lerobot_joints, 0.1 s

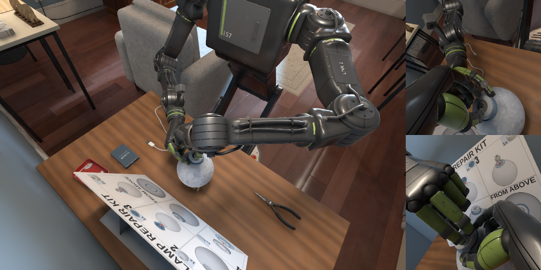R joints 21 18 -48 104 17 -23 89, 474 96 145, 10 96 -25, 99 -9 6, 28, tips 14 17 124, 15 74 125, 6 45 63, -10 43 56, -22 42 51. L joints 83 34 -84 82 115 -81 -76, 472 104 176, 7 4 -100, 52 85 7, 20, tips 15 -29 125, 24 -64 126, 6 -65 125, -10 -41 66, -21 -39 59. Torso joints 406. Base. Camera 737 298 699, -50 -33 -80, -60 80 5
{"right_j1.pos": 20.6, "right_j2.pos": 18.3, "right_j3.pos": -47.5, "right_j4.pos": 104.1, "right_j5.pos": 16.9, "right_j6.pos": -23.4, "right_j7.pos": 89.1, "right_grip.pos": 29, "right_thumb_x.pos": 14.0, "right_thumb_y.pos": 16.7, "right_thumb_z.pos": 124.4, "right_index_x.pos": 14.5, "right_index_y.pos": 74.1, "right_index_z.pos": 125.3, "right_middle_x.pos": 6.5, "right_middle_y.pos": 45.1, "right_middle_z.pos": 62.6, "right_ring_x.pos": -10.2, "right_ring_y.pos": 43.0, "right_ring_z.pos": 55.6, "right_little_x.pos": -21.6, "right_little_y.pos": 41.6, "right_little_z.pos": 51.0, "left_j1.pos": 83.2, "left_j2.pos": 33.9, "left_j3.pos": -83.7, "left_j4.pos": 82.3, "left_j5.pos": 115.3, "left_j6.pos": -80.9, "left_j7.pos": -76.3, "left_grip.pos": 21, "left_thumb_x.pos": 14.5, "left_thumb_y.pos": -29.1, "left_thumb_z.pos": 124.6, "left_index_x.pos": 24.0, "left_index_y.pos": -63.9, "left_index_z.pos": 125.8, "left_middle_x.pos": 6.1, "left_middle_y.pos": -64.8, "left_middle_z.pos": 125.5, "left_ring_x.pos": -9.6, "left_ring_y.pos": -40.7, "left_ring_z.pos": 65.7, "left_little_x.pos": -20.9, "left_little_y.pos": -39.3, "left_little_z.pos": 59.3, "t1.pos": 405.9, "forward.pos": 0.0, "left.pos": 0.0, "turn_left.pos": 0.0}

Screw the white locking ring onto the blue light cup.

{"right_j1.pos": 20.6, "right_j2.pos": 18.3, "right_j3.pos": -47.5, "right_j4.pos": 104.2, "right_j5.pos": 16.9, "right_j6.pos": -23.5, "right_j7.pos": 89.2, "right_grip.pos": 13, "right_thumb_x.pos": 14.7, "right_thumb_y.pos": 37.6, "right_thumb_z.pos": 120.4, "right_index_x.pos": 17.3, "right_index_y.pos": 53.9, "right_index_z.pos": 121.1, "right_middle_x.pos": 6.5, "right_middle_y.pos": 44.3, "right_middle_z.pos": 63.1, "right_ring_x.pos": -10.5, "right_ring_y.pos": 42.6, "right_ring_z.pos": 55.9, "right_little_x.pos": -21.2, "right_little_y.pos": 41.6, "right_little_z.pos": 51.1, "left_j1.pos": 83.7, "left_j2.pos": 42.6, "left_j3.pos": -85.9, "left_j4.pos": 95.2, "left_j5.pos": 108.1, "left_j6.pos": -63.1, "left_j7.pos": -49.2, "left_grip.pos": 21, "left_thumb_x.pos": 14.6, "left_thumb_y.pos": -28.9, "left_thumb_z.pos": 124.6, "left_index_x.pos": 24.0, "left_index_y.pos": -63.8, "left_index_z.pos": 125.8, "left_middle_x.pos": 6.1, "left_middle_y.pos": -65.3, "left_middle_z.pos": 126.0, "left_ring_x.pos": -9.6, "left_ring_y.pos": -40.7, "left_ring_z.pos": 65.8, "left_little_x.pos": -20.6, "left_little_y.pos": -39.3, "left_little_z.pos": 59.4, "t1.pos": 404.8, "forward.pos": -0.1, "left.pos": 0.2, "turn_left.pos": 0.0}
